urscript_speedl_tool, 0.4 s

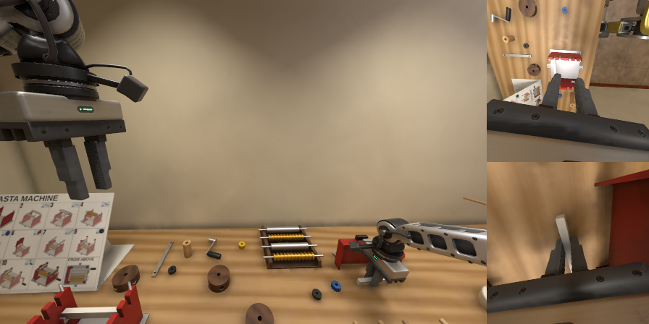R 416 507 407, -1 99 12, -9 -12 99, 11. L -224 96 220, 0 100 0, -15 1 -99, 24. Base. Head -2 15. Camera 1365, 0 26 96, 100 0 0

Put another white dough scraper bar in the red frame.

speedl(in_tool([0.001, 0.002, -0.082, 0.00, 0.00, 0.00]), a=5) # right
rq_move(254) # right
speedl(in_tool([0.000, 0.000, 0.000, 0.00, 0.00, 0.00]), a=5) # left
rq_move(200) # left
set_base([0.000, 0.000, 0.000])
set_head([0.00, 0.00])
